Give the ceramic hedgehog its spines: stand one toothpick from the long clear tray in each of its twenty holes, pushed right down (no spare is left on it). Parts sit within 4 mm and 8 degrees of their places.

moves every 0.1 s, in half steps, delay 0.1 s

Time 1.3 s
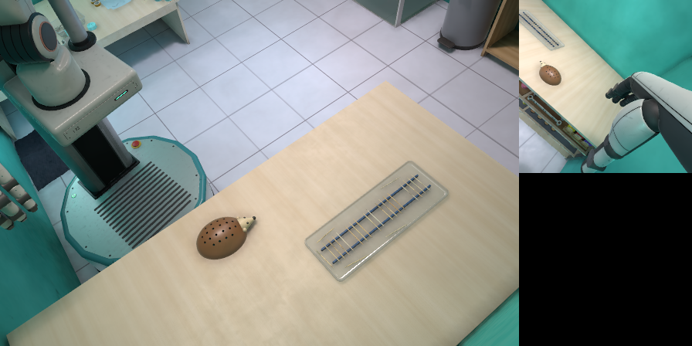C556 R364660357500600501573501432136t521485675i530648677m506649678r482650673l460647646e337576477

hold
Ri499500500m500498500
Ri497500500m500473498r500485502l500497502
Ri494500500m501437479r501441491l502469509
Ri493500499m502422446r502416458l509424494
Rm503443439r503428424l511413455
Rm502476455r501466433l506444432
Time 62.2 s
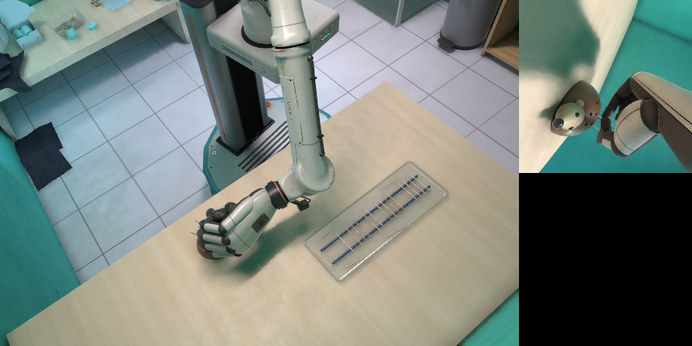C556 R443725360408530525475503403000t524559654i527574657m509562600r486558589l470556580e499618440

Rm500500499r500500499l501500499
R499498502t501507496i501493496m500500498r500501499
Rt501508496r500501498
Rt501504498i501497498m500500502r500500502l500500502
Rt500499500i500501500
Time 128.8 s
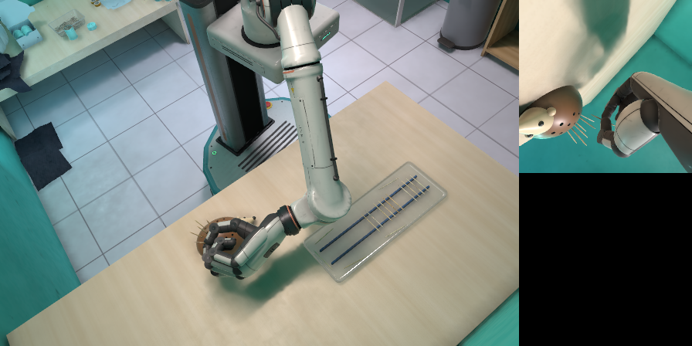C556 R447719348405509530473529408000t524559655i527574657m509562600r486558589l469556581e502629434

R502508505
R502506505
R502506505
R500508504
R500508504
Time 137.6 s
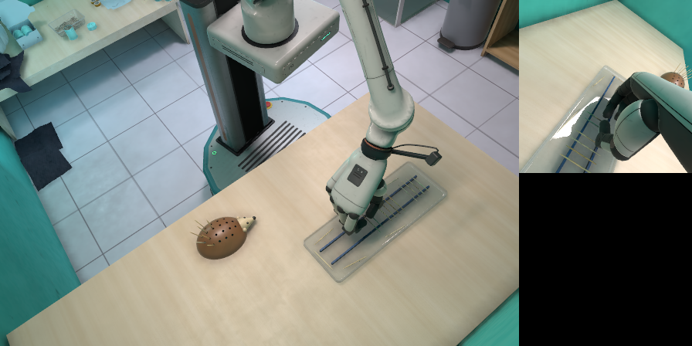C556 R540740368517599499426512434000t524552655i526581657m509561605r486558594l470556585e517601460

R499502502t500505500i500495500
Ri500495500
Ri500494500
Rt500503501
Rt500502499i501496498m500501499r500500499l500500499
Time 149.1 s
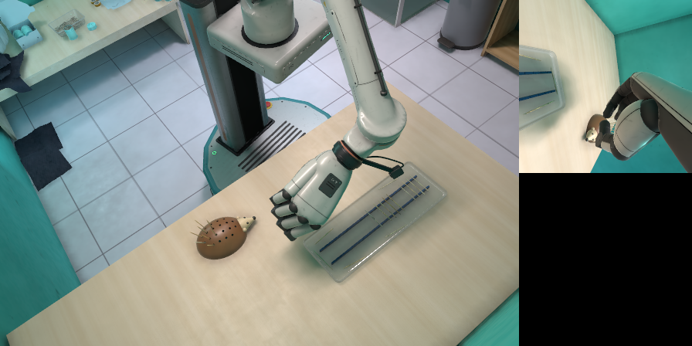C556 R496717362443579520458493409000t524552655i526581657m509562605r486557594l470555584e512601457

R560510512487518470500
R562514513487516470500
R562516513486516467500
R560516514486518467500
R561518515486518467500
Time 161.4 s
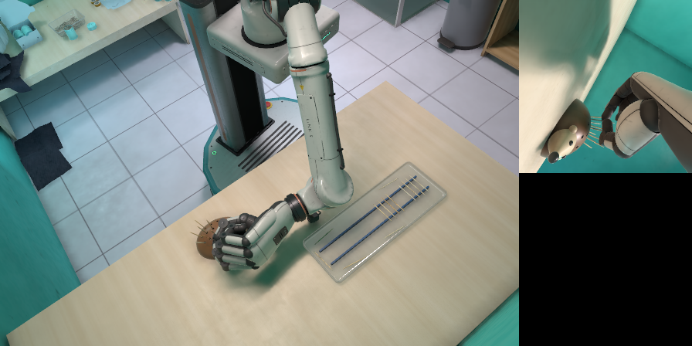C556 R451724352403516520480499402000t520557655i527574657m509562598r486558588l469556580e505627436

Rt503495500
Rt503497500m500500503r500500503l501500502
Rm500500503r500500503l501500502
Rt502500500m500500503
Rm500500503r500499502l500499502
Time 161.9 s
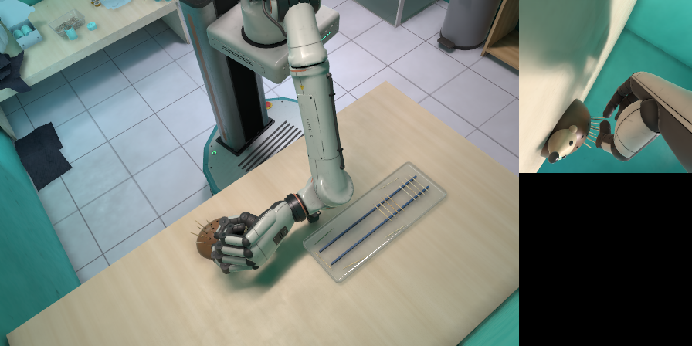C556 R451724352403516520480499402000t523552655i526582657m509562603r486558592l470556583e505627435

R499494502
R497490501
R496482498
R496474494
R496470494
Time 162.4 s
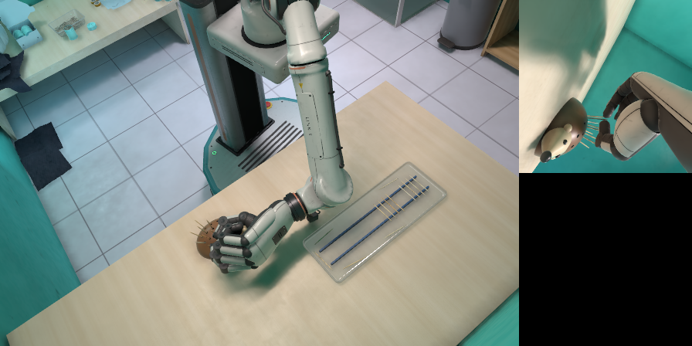C556 R451721351403516520480499402000t524552655i526582657m509561605r486557594l469555584e505626436

R496470494
R512472497497502492500
R537470501490508482500
R558474509487512476500
R567484513485512471500
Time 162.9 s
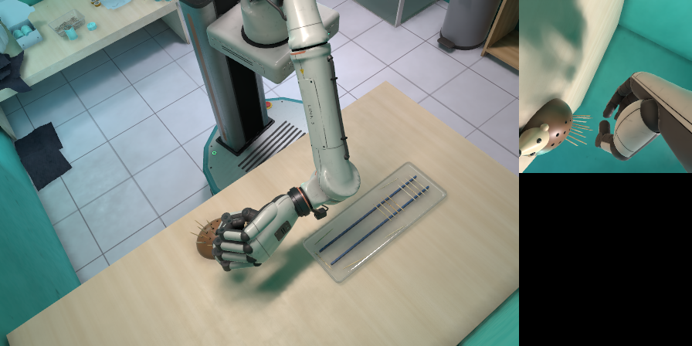C556 R456714350406525522476497403000t524552655i526582657m509561605r486557594l469555584e505621439

R570492515486512469500
R571496517486514469500
R570498519486514469500
R570500519484514468500
R570502521484514468500
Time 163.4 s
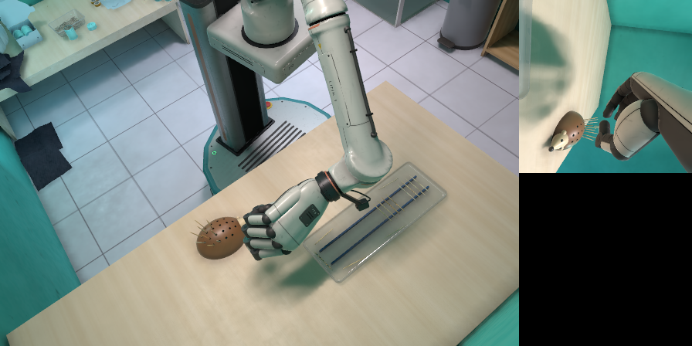C556 R476715354420553527464492407000t524552655i526582657m509561605r486557594l469555584e511614445

R570504521486514467500
R570504521486514467500
R568504520486514469500
R567506522486514469500
R567508522486512469500
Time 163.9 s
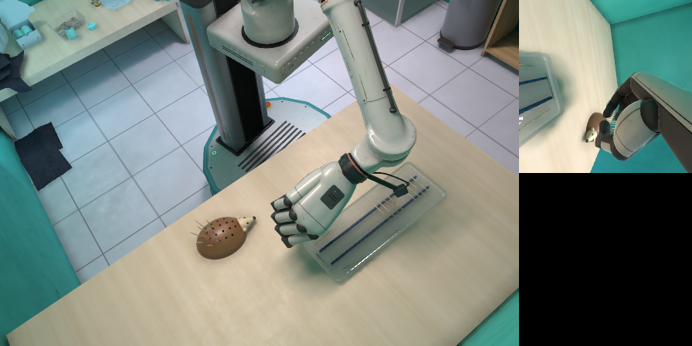C556 R496718359442577526450491414000t524552655i526582657m509561605r486557594l469555584e514608451

R567508522486512469500
R568510525486514467500
R566512524486514467500
R566514524486514467500
R567514522486514469500
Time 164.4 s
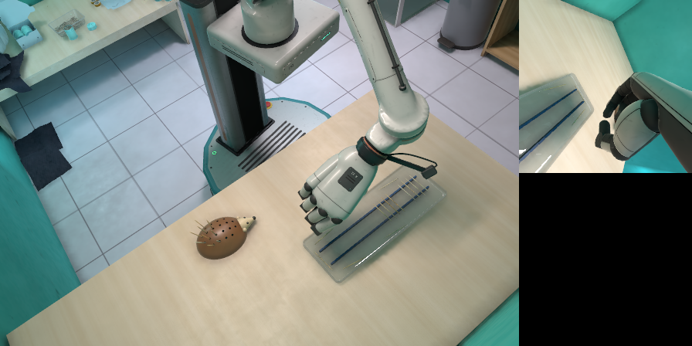C556 R516722365469593519438496422000t524552655i526582657m509561605r486557594l469555584e516602457

R566516524486512469500
R568518525484512468500
R565520526485514467500
R566524524486512467500
R564528523487512470500
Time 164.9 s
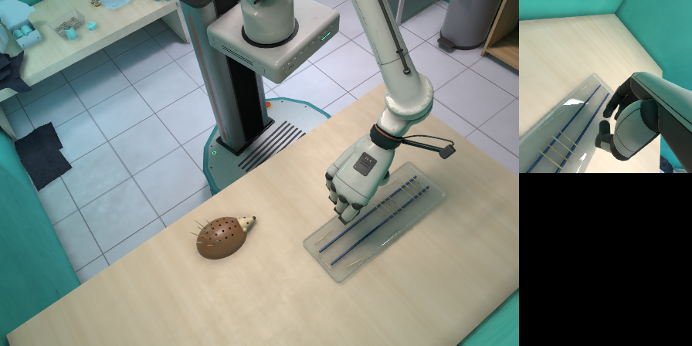C556 R537728370499600507429504430000t524552655i526582657m509561605r486557594l469555584e517598463

R554530521489510475500
R539532516491508481500
R519524511495504487500
R506510505
hold
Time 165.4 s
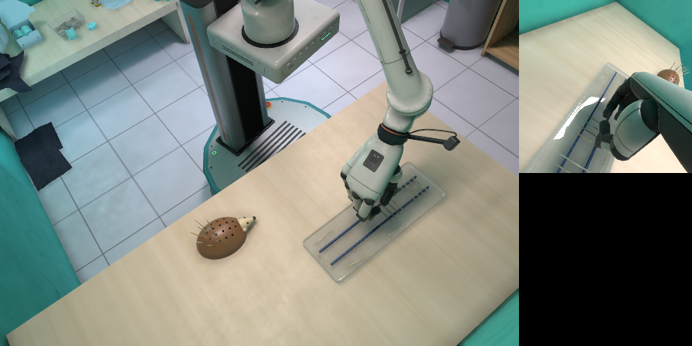C556 R549736374516599498425511435000t524552655i526582657m509561605r486557594l469555584e520598464

hold
hold
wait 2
R498498499
hold
hold
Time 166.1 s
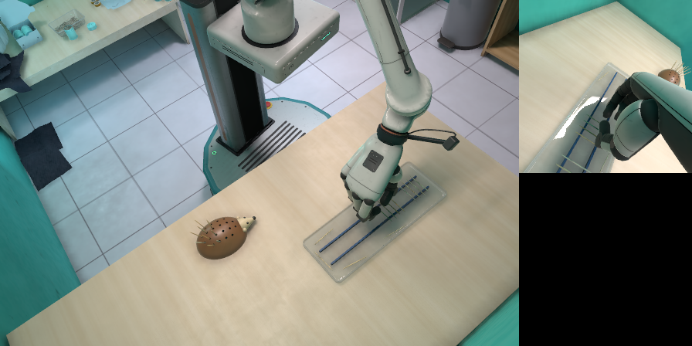C556 R549736373517599498425512434000t524552655i526582657m509561605r486557594l469555584e519598464

R497506503
R496514505
R496518505
R497514503
R497510501
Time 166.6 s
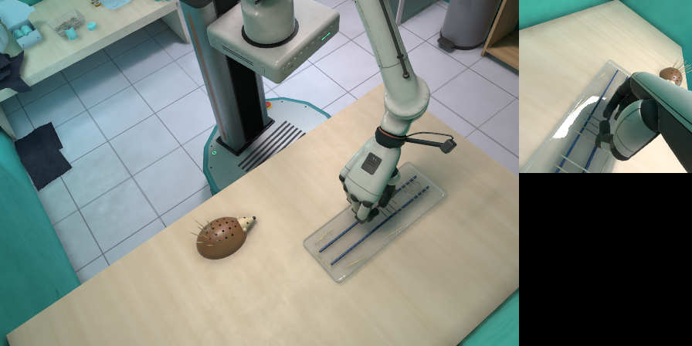C556 R548739374517599499425512434000t524552655i526582657m509561605r486557594l469555584e520599463

R500506500
R499504502
R499502502t500503500i500497500
R499502502t500505500i500495500
hold
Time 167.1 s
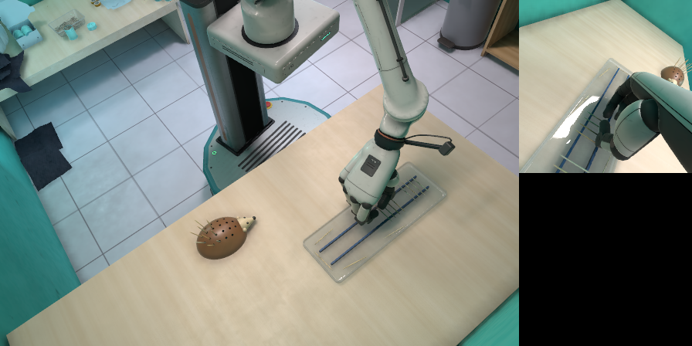C556 R548741374517599498425512434000t525554655i526581657m509561605r486557594l469555584e520600462

R499502502t500504500i501495499
Rt500500499i500498498
Rt500502499i500497498m499500498r500501498l501501498
Rt500503498i500497498m500500497r500501497
Rt500503499m500500497l501501497
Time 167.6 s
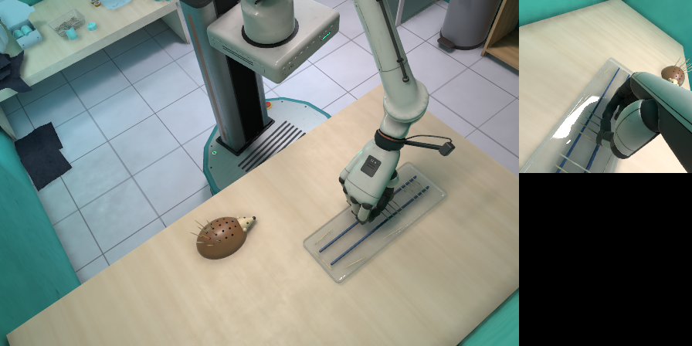C556 R549741374517599498425512434000t525557654i526576656m509562604r486557592l470556583e521600462

R497498501m500500498r500500498
R497494501
R497490501m500500499
R501482498i500498500r500500499
R505478494t500502499i500497499m500500498l500500499
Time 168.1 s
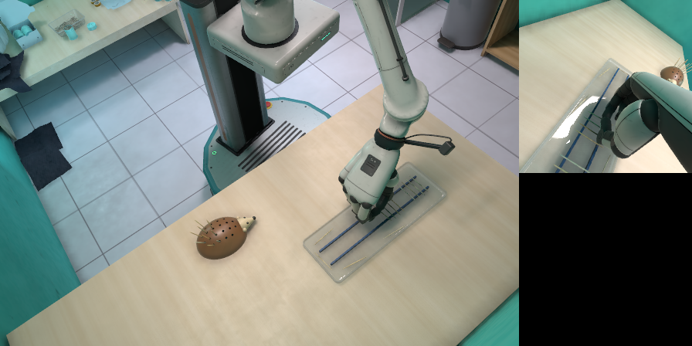C556 R548740374517599498425511434000t524558653i527574655m509562601r486557590l470556581e520600463

R509474491t501503499m500500498r500501498l500500498
R509476489t501504498i501496498m500500496r500501497l500501497
R505484494t501505498m500500496r500501496l500501497
Rm500500496l500501497
Rm499501497r499501497
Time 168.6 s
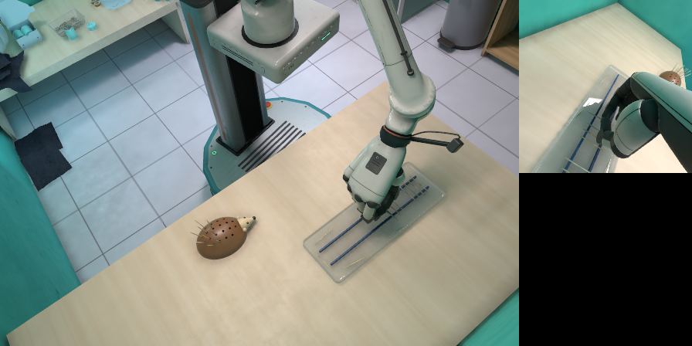C556 R550735371516599498425511434000t525558654i527573655m510562597r486558586l469557578e520599464

Rt500503499i500498499
R496494500499498502500t500502499m500500501r499500500l501500501
R483478494502494510500r500500502
R467462489507488519500m500500503l501499502
R458460485508482526500r500500502
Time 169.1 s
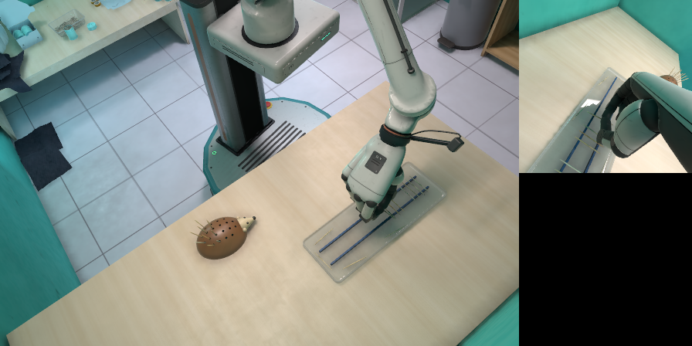C556 R548732370512599500427509432000t525559654i527573655m509562596r486559586l470557578e519599464

R454468485509480528500
R453476487509480528500m500500502r500499501l501500501
R451478486510480531500r500499501
R451478486510480531500m500500502l500500501
R453480487508478530500r500500501l500500501
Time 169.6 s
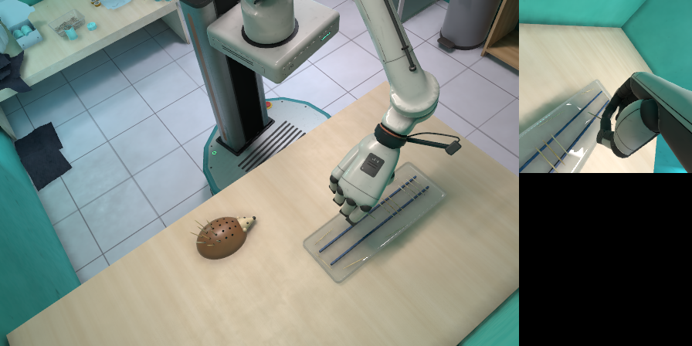C556 R534724367485598509440498420000t525559654i527573655m509562598r486558588l470557579e518598463

R453482487508478530500r500500501
R453484487509480528500m500500501l501500501
R451484486508480530500
R450484488508480530500
R453488492509480528500
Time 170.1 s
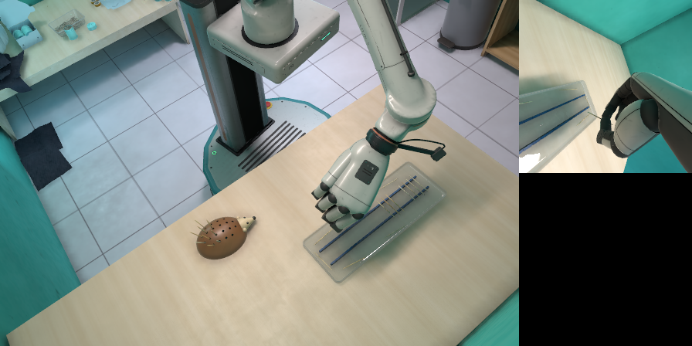C556 R519719363456589512459492409000t525559654i527573655m509562599r486558589l470556580e517600461

R451488491509480528500
R451488491508480530500
R452490489508480530500
R451492491508480530500
R451492491508480530500
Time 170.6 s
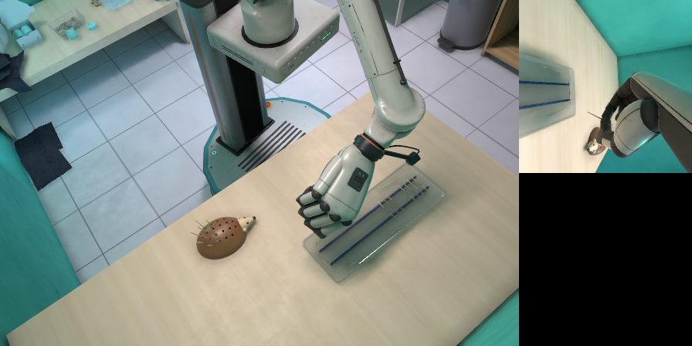C556 R505715360432573509479493402000t525559654i527573655m509562600r486558589l470556580e516601459

R451492493509478528500
R449492492509478528500
R449492492507480528500
R449494492508480530500
R446496493508480530500
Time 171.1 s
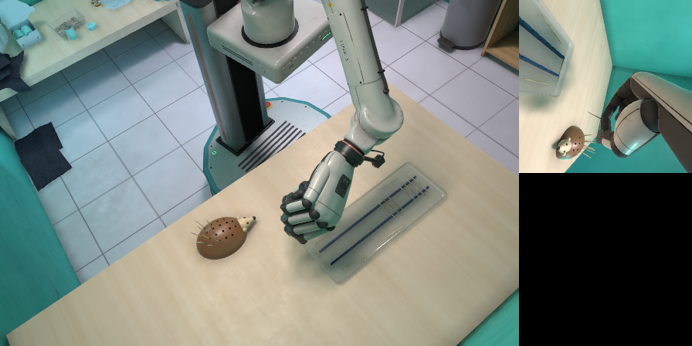C556 R490712356415552499500499400000t525559654i527573655m509562600r486558589l470556580e513601458

R445498495508478530500
R445498495509478528500
R447500496509480528500
R447502496509480528500
R444504496508480530500
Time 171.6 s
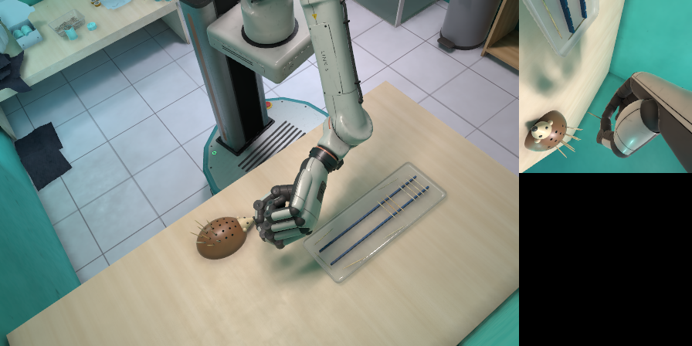C556 R475711353405528485519511402000t525559654i527573655m509562600r486558589l470556580e509602455

R442508497508480530500
R441514499509480528500
R448522503507482523500
R460528506505486518500
R478520505
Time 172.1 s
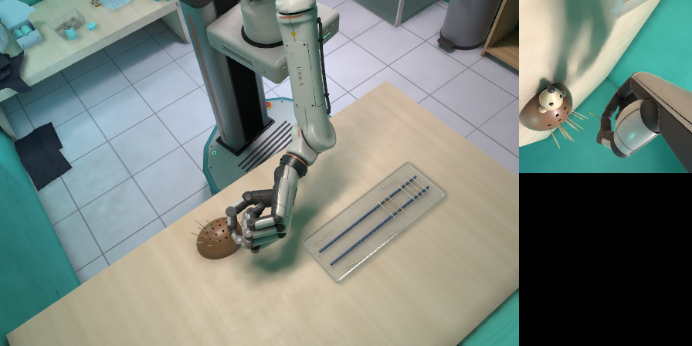C556 R461714352405506469531525408000t525559654i527573655m509562600r486558589l470556580e502605450

hold
Rl500500499
Rm500500499r500500499
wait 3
R501496503
hold
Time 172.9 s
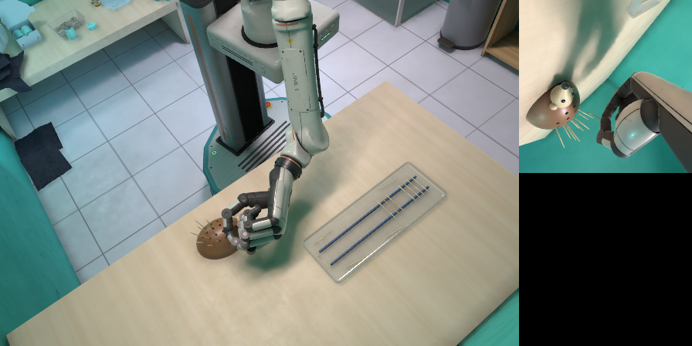C556 R459716352406504467532526409000t525559654i527573655m509562599r486558588l469556580e500607448

hold
hold
R498502504
R498504504
R498506504
R498506504r500501499
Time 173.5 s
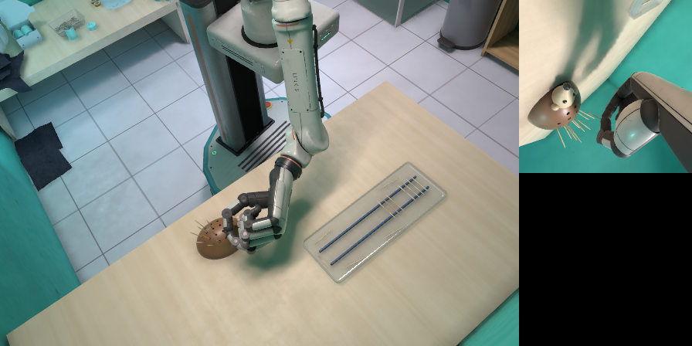C556 R459716352406504467532526409000t525559654i527573655m509562599r486558588l469556580e500607448

R498508504
R498508504
R497506505
R499506506
R500506504
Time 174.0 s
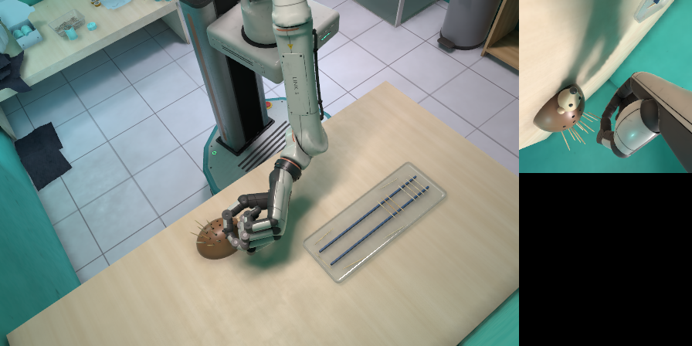C556 R458719353405504468532526409000t525559654i527573655m509562599r486559587l469556579e501609446

R499504502
R499502502
R498502504
R498504504
R498504504
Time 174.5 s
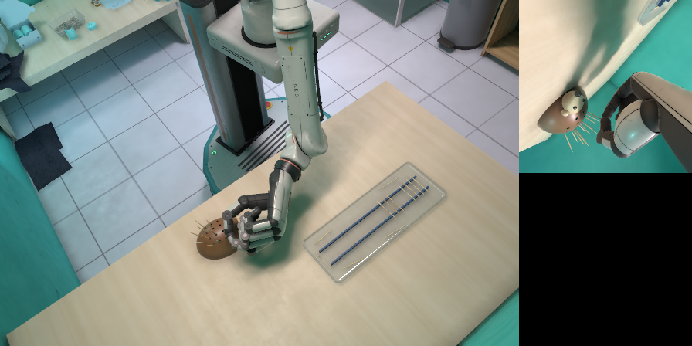C556 R458720353406504467532526409000t525559654i527573655m509562599r486559587l469556579e501610446

R498504504
R498504504
R498506504
R498506504
R497506505
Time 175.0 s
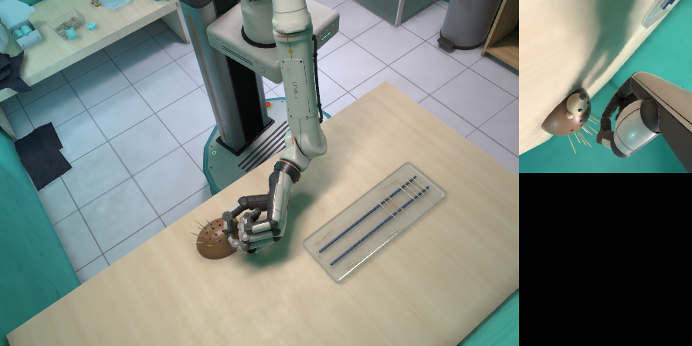C556 R458722353406504467532526409000t525559654i527573655m509562599r486559587l469556579e501611445

R497506505
R498506504
R498506504
R498506504
R498508504
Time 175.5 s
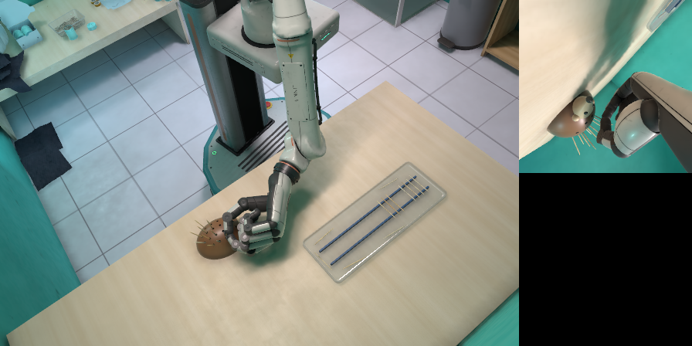C556 R457724354405504468532526409000t525559654i527573655m509562599r486559587l469556579e501612443

R499496502
hold
hold
R501500503
hold
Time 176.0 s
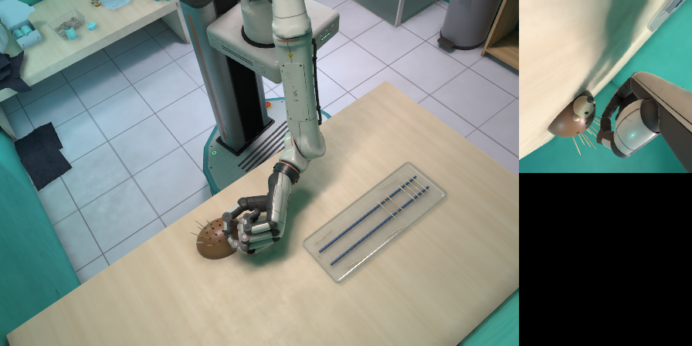C556 R457724354406504467532526409000t525559654i527573655m509562599r486559587l469556579e501612443

hold
hold
Rt500501500i500499500
Rt500499500i500501500
hold
Rt500497500i500503500
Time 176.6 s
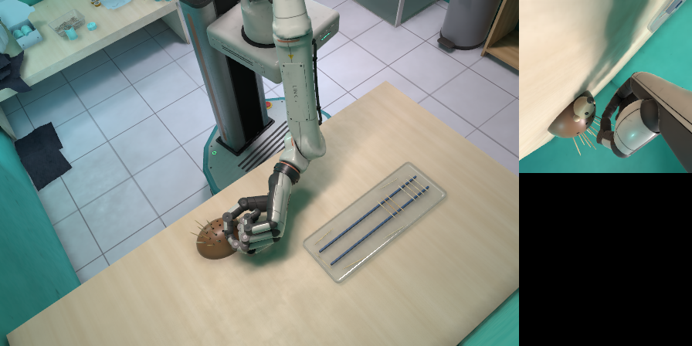C556 R458725354406504467532526409000t525558654i527573655m509562599r486559587l469556579e501613443

Rt500497500i499503500
Rt500496500i499505500m500500501r500500501l500500501
Ri499504501m500500503r500500503l500500502
Rt500498500i499504501
Rm499500503r500500503l500500502
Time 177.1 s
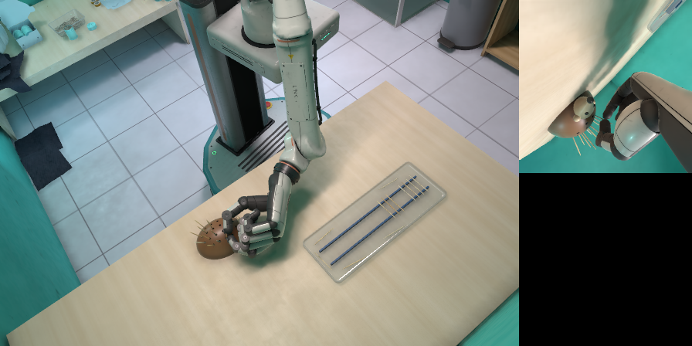C556 R458725354406504467532526409000t524554654i526579656m510562601r486558589l469556581e501613443

Rm499500503r500500503l501500502
Rm499500503l501500502
Rm500500503r500499502
R500494500l500499501
R501488498r500499501l500499501
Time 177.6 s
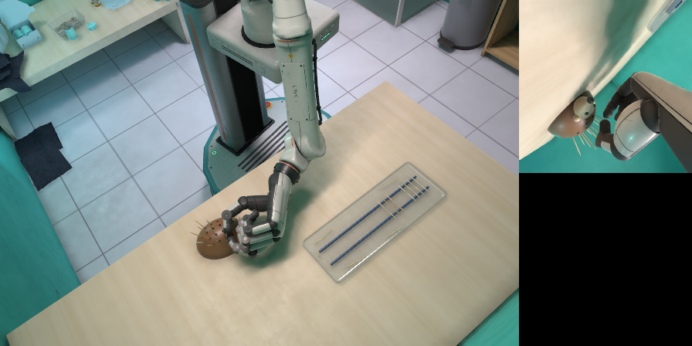C556 R458725354406504467532526409000t524553654i526581657m509561605r486558593l470556584e501613443

R503478497t500499500
R506468496
R507462494
R507464494499502497500m499501500
R523468497498506490500i501500500
